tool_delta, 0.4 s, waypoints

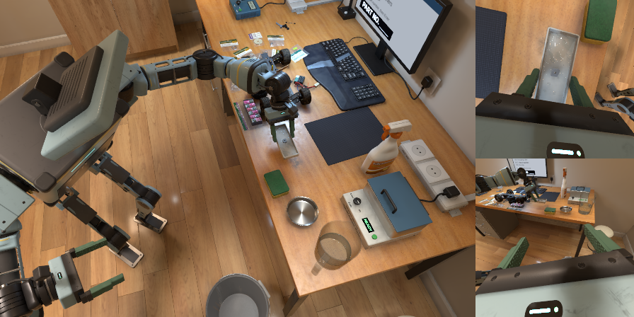R -337 775 219, 80 29 53, 59 -20 -79, 110. L 143 973 736, 14 89 -43, -96 2 -27, 60. Camera 1797, -3 84 55, 100 3 0

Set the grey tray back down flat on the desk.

R500500500 L491488506497502501496
